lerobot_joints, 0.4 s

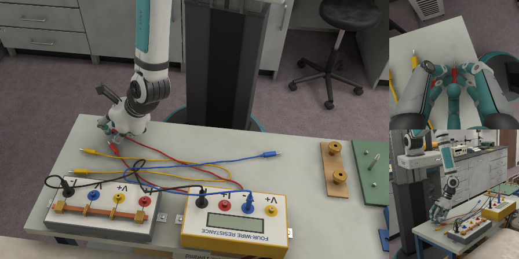R joints 0 58 105 -58 36 -67, 523 -122 15, -6 -49 -87, -51 76 -40, 23, tips 0 -26 146, 25 -9 147, 9 7 145, 12 -17 93, -8 -6 145. Torso joints 786. Base. Camera 1047 287 739, -63 -22 -75, -34 94 1
{"j1.pos": -0.2, "j2.pos": 57.8, "j3.pos": 105.0, "j4.pos": -57.5, "j5.pos": 35.8, "j6.pos": -66.6, "grip.pos": 15, "thumb_x.pos": 0.0, "thumb_y.pos": -26.3, "thumb_z.pos": 146.2, "index_x.pos": 25.1, "index_y.pos": -8.6, "index_z.pos": 146.9, "middle_x.pos": 9.1, "middle_y.pos": 7.2, "middle_z.pos": 145.4, "ring_x.pos": 12.1, "ring_y.pos": -17.3, "ring_z.pos": 93.4, "little_x.pos": -8.4, "little_y.pos": -6.2, "little_z.pos": 145.0, "t1.pos": 786.1, "forward.pos": 0.0, "left.pos": 0.0, "turn_left.pos": 0.0}

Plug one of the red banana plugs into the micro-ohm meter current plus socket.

{"j1.pos": -0.2, "j2.pos": 57.8, "j3.pos": 105.0, "j4.pos": -57.5, "j5.pos": 35.8, "j6.pos": -66.6, "grip.pos": 6, "thumb_x.pos": 0.0, "thumb_y.pos": -26.4, "thumb_z.pos": 146.2, "index_x.pos": 25.7, "index_y.pos": -8.7, "index_z.pos": 146.6, "middle_x.pos": -4.2, "middle_y.pos": -3.4, "middle_z.pos": 135.5, "ring_x.pos": 12.1, "ring_y.pos": -17.4, "ring_z.pos": 93.1, "little_x.pos": 6.4, "little_y.pos": 3.0, "little_z.pos": 133.8, "t1.pos": 786.1, "forward.pos": -0.2, "left.pos": 0.0, "turn_left.pos": 0.0}
